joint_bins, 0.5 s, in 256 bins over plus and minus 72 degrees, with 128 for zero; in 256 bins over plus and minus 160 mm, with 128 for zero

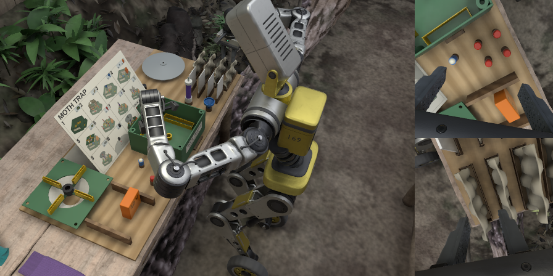R joints 92 86 -88 118 -88 94 -51, 346 -379 155, 0 0 -100, 99 -11 0, 38. L joints 118 62 -104 117 -74 93 -79, 374 254 224, 0 -1 -100, -73 69 0, 96. Torso joints 348. Base. Camera -113 1003 1289, 24 -60 -76, -92 -40 3

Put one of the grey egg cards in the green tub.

122 133 125 133 123 121 118 89 119 150 123 116 112 125 131 222 128 128 128 128
